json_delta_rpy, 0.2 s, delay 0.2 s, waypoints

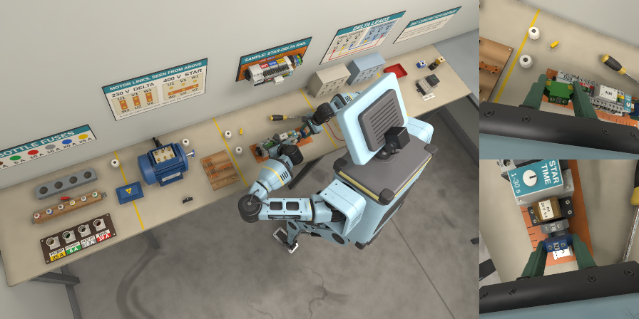R 407 -116 38, 8 24 -97, 96 -29 1, 41. L 451 162 172, 67 -14 -73, -17 -98 2, 41. Base. Camera 156 884 1560, 21 -36 -91, -66 -74 14

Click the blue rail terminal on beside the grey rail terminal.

{"right": {"position": {"x": 1.9, "y": 5.9, "z": -3.2}, "rotation": {"roll": 0.1, "pitch": -0.1, "yaw": -0.2}, "grip": 0.28}, "left": {"position": {"x": -0.4, "y": 0.9, "z": 0.0}, "rotation": {"roll": 0.0, "pitch": -0.1, "yaw": 0.0}, "grip": 0.28}, "base": {"forward": -0.1, "left": -0.2, "turn_left": 0.0}}
